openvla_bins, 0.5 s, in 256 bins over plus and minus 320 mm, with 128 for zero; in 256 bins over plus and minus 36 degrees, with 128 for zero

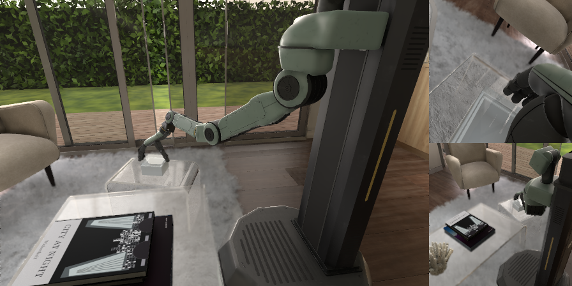R -335 91 1305, 1 95 32, -99 -3 13, 115, tips 19 -21 144, 27 134 145, 5 132 146, -16 133 141. Camera 1003, -1 -92 -40

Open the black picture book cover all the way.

128 124 126 128 128 128 255 128 129 128 128 128 128 128 128 128 128 128 128
